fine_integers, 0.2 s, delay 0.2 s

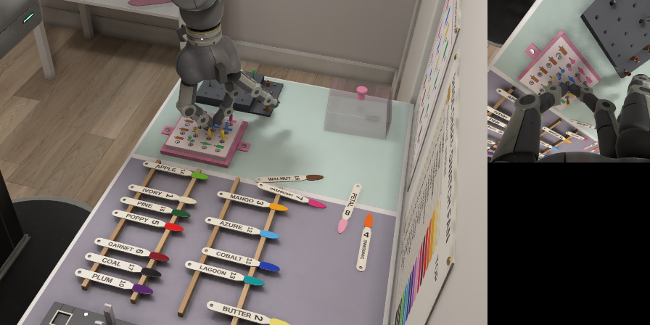R 530 84 55, 6 5 -100, 72 69 8, 1, tips 0 -14 176, 30 116 165, 0 10 179, -30 118 163. Base. Camera 799 -741 739, -18 71 -68, 96 26 3
52977,8413,5489,12191,28597,1072,58,0,-1354,17619,3034,11585,16456,0,1033,17861,-3034,11785,16304,0,0,0

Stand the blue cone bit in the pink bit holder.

52967,8475,5347,12178,28600,1075,10,0,-1091,17534,3034,12085,16056,0,572,17660,-3034,11892,16238,2,0,0
